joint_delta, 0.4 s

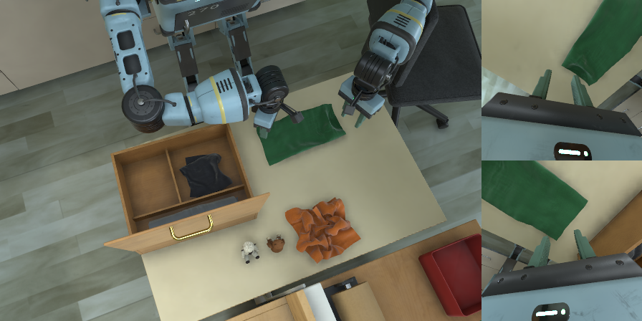R joints 109 11 -88 99 78 -92 40, 453 18 887, 8 -1 -100, 74 -67 7, 47. L joints 115 52 -90 108 83 -81 -12, 520 248 911, 14 -6 -99, -92 -37 -11, 40. Torso joints 403. Base. Camera 902 -242 2017, -31 13 -94, 35 94 1

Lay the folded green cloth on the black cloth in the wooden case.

R485498516475503494633504 L494457515422507506560500 B500500500
